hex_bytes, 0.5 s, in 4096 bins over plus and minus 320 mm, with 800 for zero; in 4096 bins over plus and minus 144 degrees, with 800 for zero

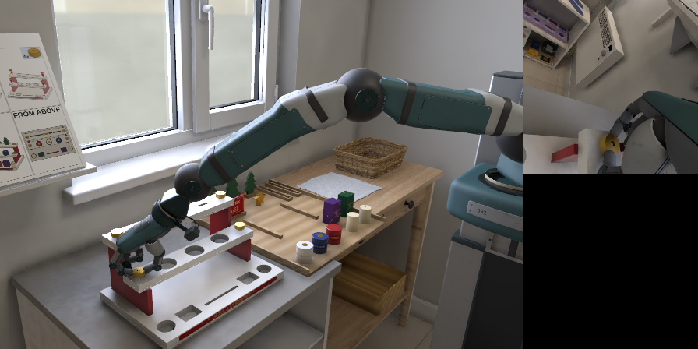R -236 535 817, -4 99 12, -98 -1 -20, 9, tips 13 31 107, 18 65 107, 7 45 62. Base. Camera 1439, 1 35 94, 100 -3 0

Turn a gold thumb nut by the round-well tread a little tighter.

7FC8028007FF803800D867CA76084D7E1899846800800800800800800
